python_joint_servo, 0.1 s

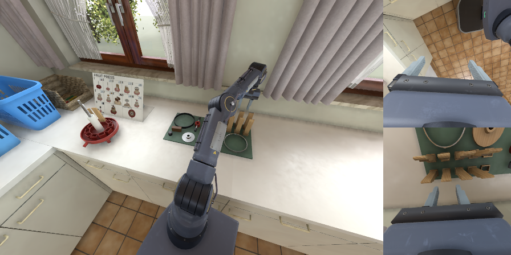R joints 86 44 -51 24 44 100 154, -1 -801 177, 0 1 -100, 98 19 1, 42. L joints -16 21 12 59 -23 109 -82, 450 161 384, -1 0 -100, -97 26 1, 110. Torso joints 583. Base. Head -64 46. Camera 6 -75 663, 30 -62 -72, -90 -44 0
right.servo_j([1.493, 0.760, -0.888, 0.428, 0.760, 1.742, 2.689])
right.gripper.move(0.042)
left.servo_j([-0.287, 0.371, 0.216, 1.028, -0.401, 1.903, -1.439])
left.gripper.move(0.110)
torso.move(0.583)
base.move(0.000, 0.000, 0.000)
head.move(-1.116, 0.804)

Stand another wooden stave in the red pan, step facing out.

right.servo_j([1.477, 0.754, -0.892, 0.461, 0.752, 1.719, 2.674])
head.move(-1.118, 0.804)
